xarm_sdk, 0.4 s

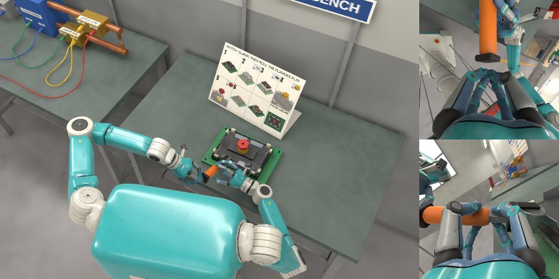R 419 -62 108, 37 91 17, 29 6 -95, 27, tips 0 -27 122, 14 0 121, 0 14 121, -27 0 122. L 303 -14 187, -3 -66 -75, 78 -48 39, 0, tips 0 4 124, 6 0 123, 0 -5 122, -6 0 124. Base. Camera -403 -251 1522, 55 14 -82, 20 -98 -4
right.set_servo_cartesian([418.7, -62.1, 108.0, -79.7, -14.2, -24.3])
right.set_gripper_position(184)
right.move_thumb(0.0, -26.5, 122.2)
right.move_index(14.4, 0.0, 121.4)
right.move_middle(0.0, 14.1, 121.2)
right.move_ring(-27.3, 0.0, 121.5)
left.set_servo_cartesian([303.1, -14.4, 187.0, 152.5, 31.9, 43.0])
left.set_gripper_position(0)
left.move_thumb(0.0, 4.2, 123.6)
left.move_index(5.8, 0.0, 123.1)
left.move_middle(0.0, -5.0, 121.7)
left.move_ring(-5.8, 0.0, 124.3)
base.move(0.0, 0.0, 0.0)

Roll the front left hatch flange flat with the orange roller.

right.set_servo_cartesian([430.4, -67.8, 100.8, -80.0, -14.1, -24.8])
right.set_gripper_position(80)
right.move_thumb(0.0, -4.0, 111.1)
right.move_index(-15.6, 1.0, 99.4)
right.move_middle(0.0, -15.8, 99.3)
right.move_ring(2.0, 1.0, 106.4)
left.set_servo_cartesian([319.9, -20.9, 177.8, 152.6, 31.8, 43.1])
left.move_thumb(0.0, -21.1, 103.6)
left.move_index(-26.9, 0.0, 94.7)
left.move_middle(0.0, 24.9, 95.4)
left.move_ring(29.7, 0.0, 91.9)
